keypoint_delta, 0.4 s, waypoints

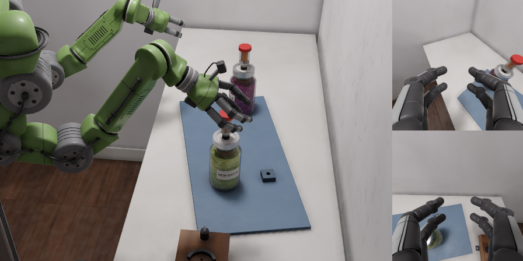R 110 763 1050, 81 59 -3, -5 2 -100, 50, tips 19 -33 147, 18 33 147, -18 33 147, -18 -33 147. L -79 820 1625, 49 57 66, 80 0 -59, 40, tips 18 28 147, 18 -28 147, -18 -29 147, -18 28 147. Base. Camera 1143, 0 61 79, 100 0 0

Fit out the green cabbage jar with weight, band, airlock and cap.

R500501497502497505503494496t500500500i500500500m500501500r500499500 L500500500497500503504500498t500501500i500499500m500500500r500500500 B500500500
